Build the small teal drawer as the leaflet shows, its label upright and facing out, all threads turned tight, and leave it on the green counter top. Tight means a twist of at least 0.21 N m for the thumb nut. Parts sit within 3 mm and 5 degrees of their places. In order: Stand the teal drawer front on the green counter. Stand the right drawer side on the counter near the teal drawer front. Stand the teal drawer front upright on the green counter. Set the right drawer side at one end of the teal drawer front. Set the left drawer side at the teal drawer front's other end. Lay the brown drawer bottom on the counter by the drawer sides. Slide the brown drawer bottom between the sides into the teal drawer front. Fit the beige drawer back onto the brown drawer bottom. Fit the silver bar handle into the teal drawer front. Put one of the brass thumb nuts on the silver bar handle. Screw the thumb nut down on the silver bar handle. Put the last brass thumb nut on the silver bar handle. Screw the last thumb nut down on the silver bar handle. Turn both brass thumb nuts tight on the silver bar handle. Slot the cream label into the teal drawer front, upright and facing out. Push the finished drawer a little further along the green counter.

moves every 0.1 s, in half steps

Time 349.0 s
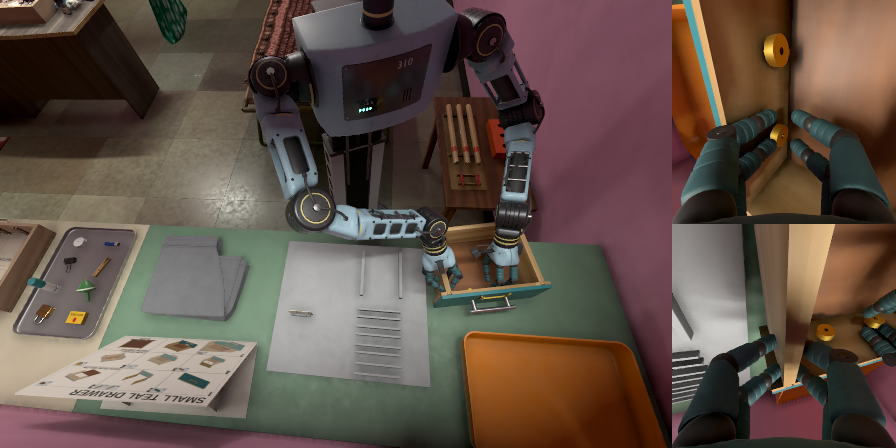C562 R566715313529586459596472510008t518487630i519511630m481515630r481491630e480637329 L607722314504585447493553585014t519515631i519485631m481484631r481515631e622657415

L474502499
L474506499
L476506501
L479504500m500502499
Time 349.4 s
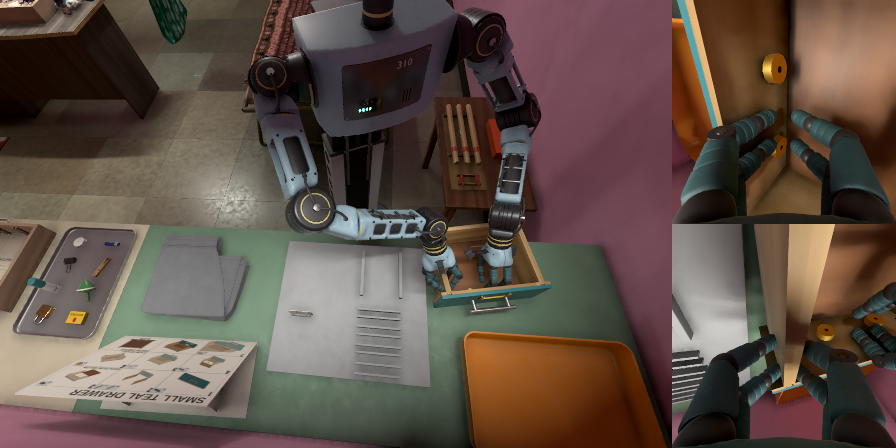C562 R566715313529586459596472510008t518487630i519511630m481515630r481491630e480637329 L603723314504585447494553585014t519515631i519485631m481484631r481515631e621658415

L482496500e498500493
L489478501m500501500
L502460501
L534460503m500499500
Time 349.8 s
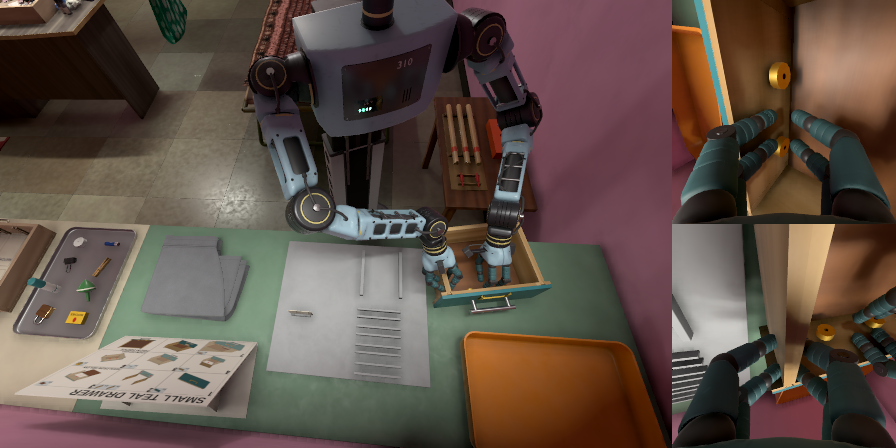C562 R566715313529586459596472510008t518487630i519511630m481515630r481491630e480637329 L601719314504585447494553585014t519515631i519485631m481486631r481515631e621657414

L570470504
L598488504
L605504505
L580524504
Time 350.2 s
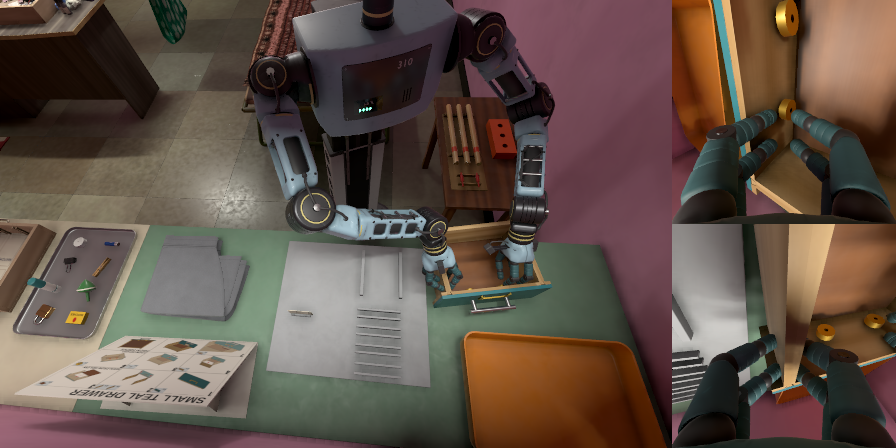C562 R567715313529586459596472510008t518487630i519511630m481515630r481491630e480637329 L617717315504585447494553585014t519515631i519485631m481485631r481515631e627652417

L544538503
L513534503
L500520503
hold
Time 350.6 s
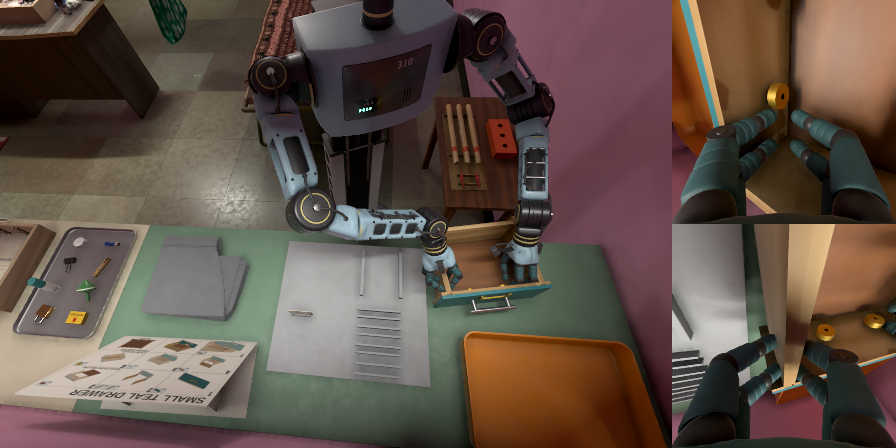C562 R567715313529586459596472510008t518487630i519511630m481515630r481491630e480637329 L620722315504585447494553585014t519515631i519485631m481485631r481515631e627653417

hold
hold
L496500499
L493500499
L487500500
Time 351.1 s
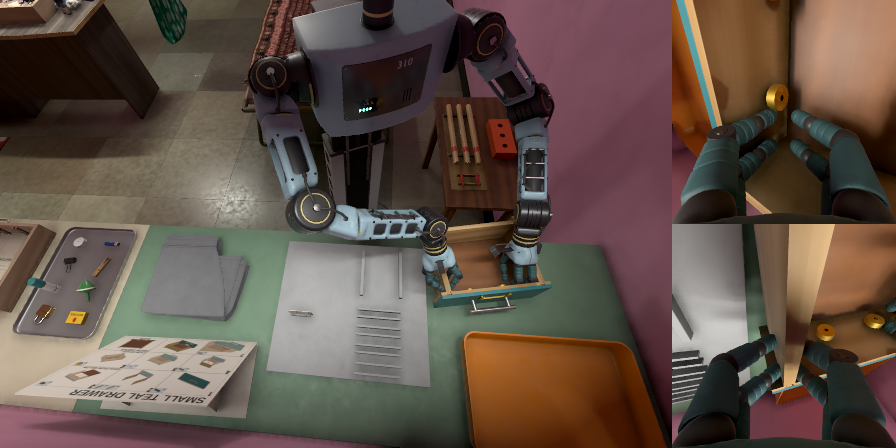C562 R567715313529586459596472510008t518487630i519511630m481515630r481491630e480637329 L620723315504585447493553585014t519515631i519485631m481485631r481515631e626653416

L482498500
L479496500
L476492501
L473494498
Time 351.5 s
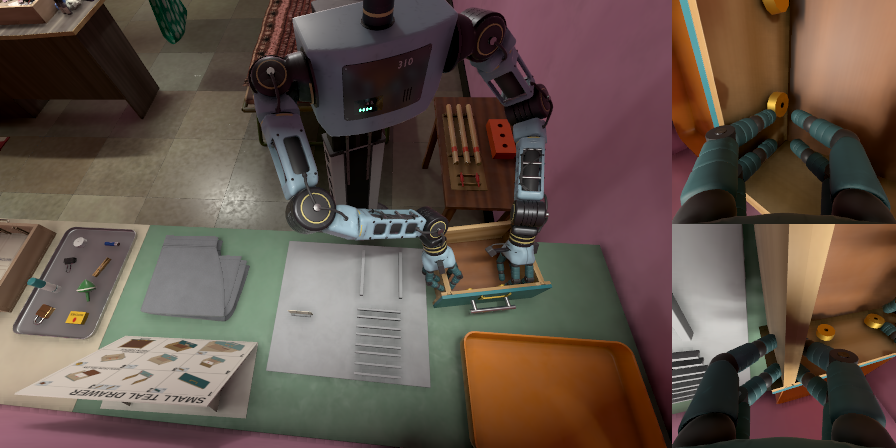C562 R566715313529586459596472510008t518487630i519511630m481515630r481491630e480637329 L617722315504585447493553585015t519515631i519484631m481485631r481515631e626653417

L473496498
L473502498
L474506499i500502499
L474506499
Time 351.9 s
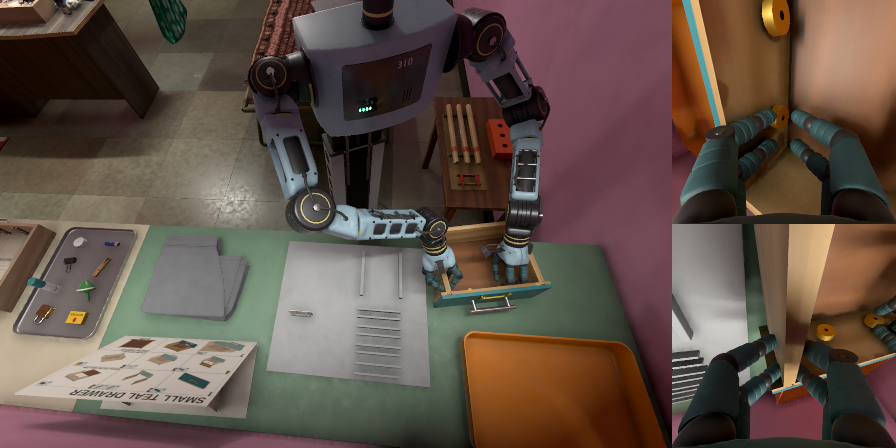C562 R566715313529586459596472510008t518487630i519511630m481515630r481491630e480637329 L613722315504585447493553585015t519515631i519484631m481485631r481515631e625655416

L476506501
L476502501
L476500501
L477496499
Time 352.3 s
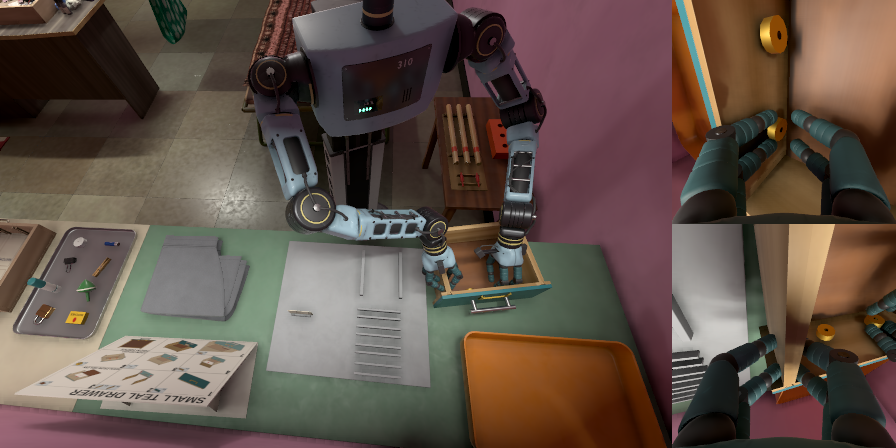C562 R566715313529586459596472510008t518487630i519511630m481515630r481491630e480637329 L610723314504585447493553585013t519515631i519486630m481485631r481515631e623656416

L477494499i500500501
L474494499i500499501
L474494499
L474498499
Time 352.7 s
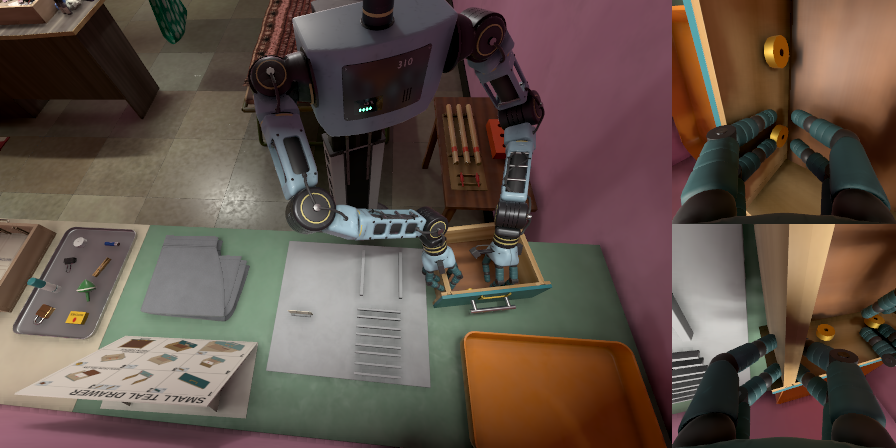C562 R566715313529586459596472510008t518487630i519511630m481515630r481491630e480637329 L607722314504585447494553585014t519515631i519485631m481484631r481515631e622657415

L474502499m500502501
L477506499
L477506499
L479504500
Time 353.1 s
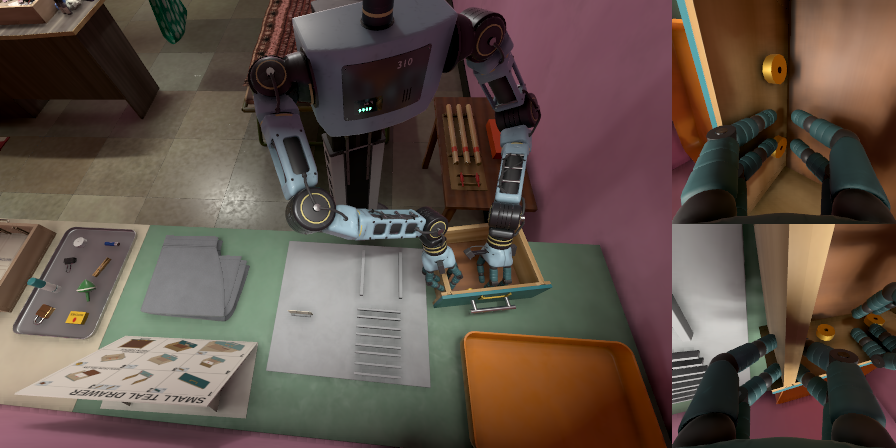C562 R566715313529586459596472510008t518487630i519511630m481515630r481491630e480637329 L602723314504585447494553585014t519515631i519485631m481485632r481515631e621658415

L482496500
L489476501m500500499
L502460501
L534462503
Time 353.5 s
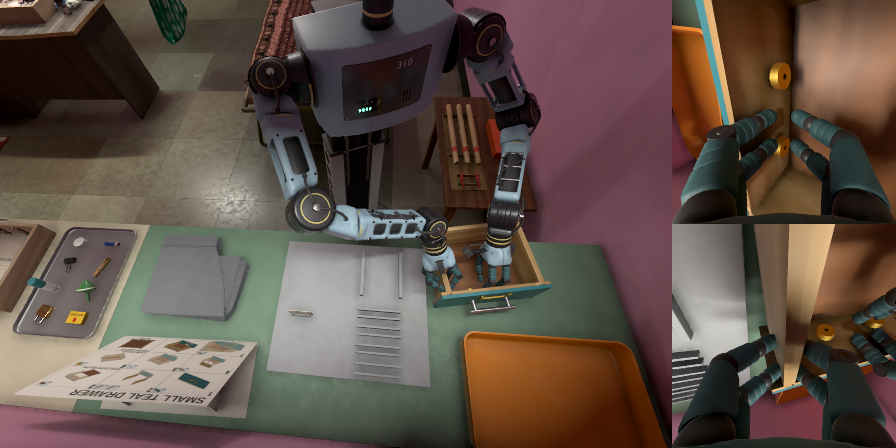C562 R566715313529586459596472510008t518487630i519511630m481515630r481491630e480637329 L601719314504585447493553585014t519515631i519485631m481486631r481515631e621658415

L563474506
L559488505
L536494504
hold
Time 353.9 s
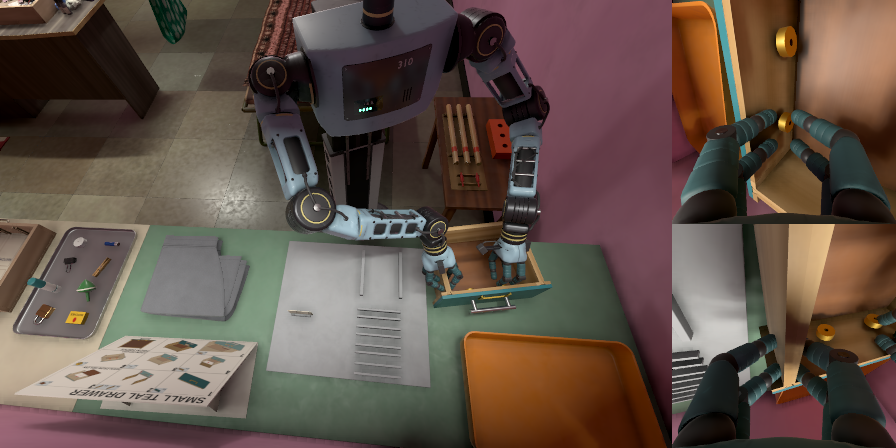C562 R567715313529586459596472510008t518487630i519511630m481515630r481491630e480637329 L610717315504585447493553585014t519515631i519485631m481485631r481515631e625655417

hold
hold
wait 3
L537502502
L568508503e523476501
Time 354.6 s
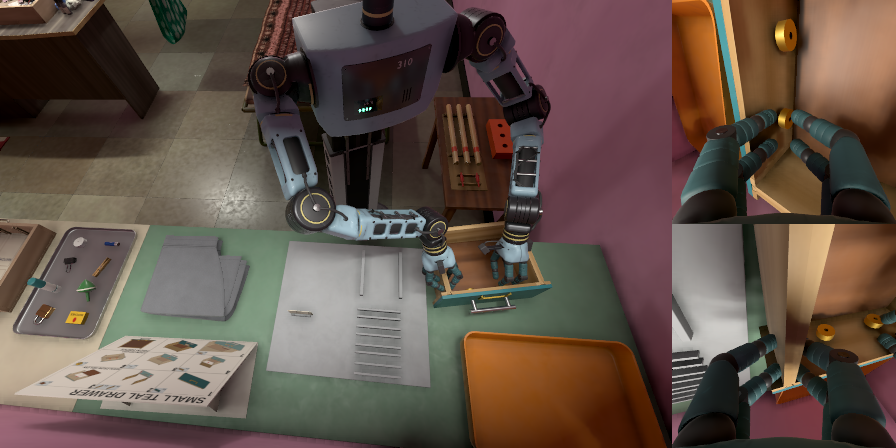C562 R566715313529586459596472510008t518487630i519511630m481515630r481491630e480637329 L613717315504585447494553585014t519515631i519485631m481485631r481515631e625654417

L571524502
L543536502
L507532501
L487518500
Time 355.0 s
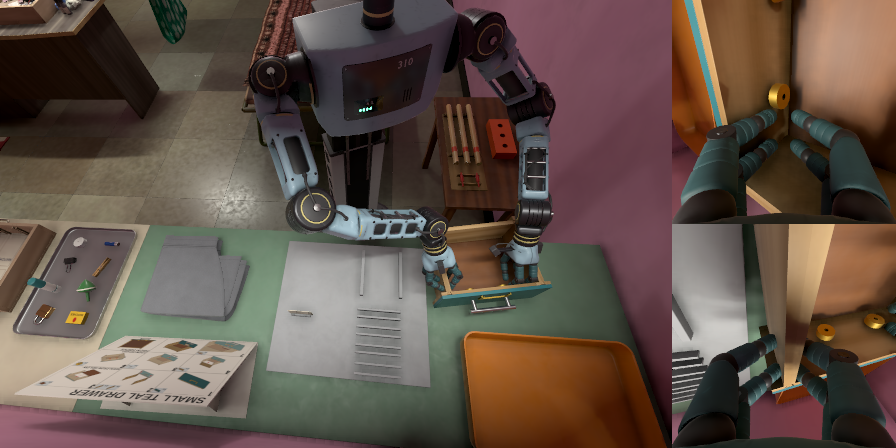C562 R567715313529586459596472510008t518487630i519511630m481515630r481491630e480637329 L620722315504585447494553585014t519515631i519485631m481485631r481515631e627652417

L479504500
L479498500
hold
hold
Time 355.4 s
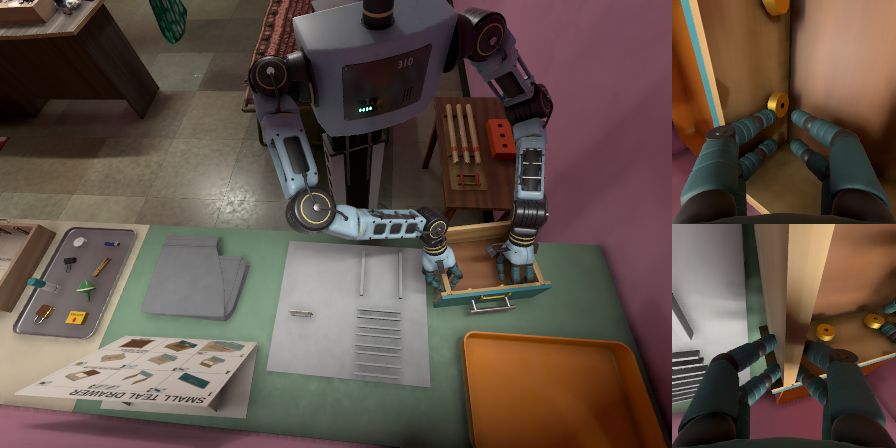C562 R566715313529586459596472510008t518487630i519511630m481515630r481491630e480637329 L617722315504585447493553585015t519515631i519484632m481485631r481515631e626653416

Li500501499
Li500502499
hold
hold
L492498501
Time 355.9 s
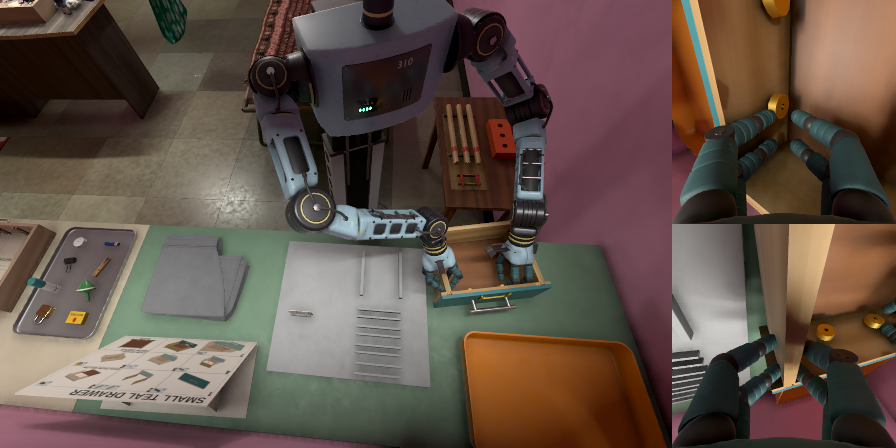C562 R566715313529586459596472510008t518487630i519511630m481515630r481491630e480637329 L617722315504585447493553585015t519515631i519484631m481485631r481515631e626653416

L489498501i500502500
L489498501
Li500503500
hold
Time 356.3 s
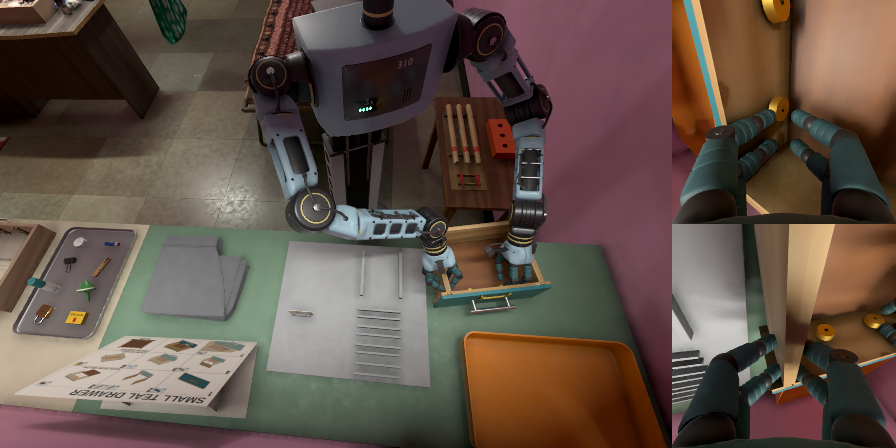C562 R566715313529586459596472510008t518487630i519511630m481515630r481491630e480637329 L616722315504585447493553585015t519515631i519484631m481485631r481515631e626654416

hold
hold
L492500501
L487500500i500503499
